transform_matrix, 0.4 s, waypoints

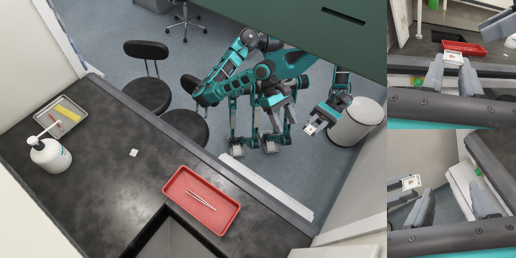R 470 -178 199, 68 33 -66, 44 -90 0, 56. L 474 -70 152, 57 -82 0, -82 -57 1, 27. Camera 896 -533 926, -53 3 -85, 11 99 -3
right matrix: 0.591 0.436 0.679 0.470 0.284 -0.900 0.331 -0.178 0.755 -0.003 -0.656 0.199; gripper: 0.056
left matrix: 0.011 -0.821 0.570 0.474 0.009 -0.570 -0.821 -0.070 1.000 0.014 0.001 0.152; gripper: 0.027

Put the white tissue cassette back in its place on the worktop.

right matrix: 0.545 0.549 0.634 0.479 0.355 -0.836 0.419 -0.094 0.760 -0.003 -0.650 0.207
left matrix: 0.011 -0.822 0.569 0.474 0.009 -0.569 -0.822 -0.070 1.000 0.014 0.001 0.152; gripper: 0.001
